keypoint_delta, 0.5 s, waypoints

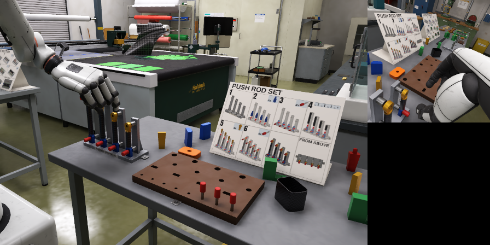R -252 274 906, 33 91 27, 90 -21 -38, 26, tips 21 33 176, 21 100 178, 9 61 105, -14 57 94, -30 55 85. Base. Camera 462, 1 33 94, 100 -2 0

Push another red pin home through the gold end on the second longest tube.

R668535447471513381468513401t500499500i500499500m500500500r500500500l500500500 B500500500
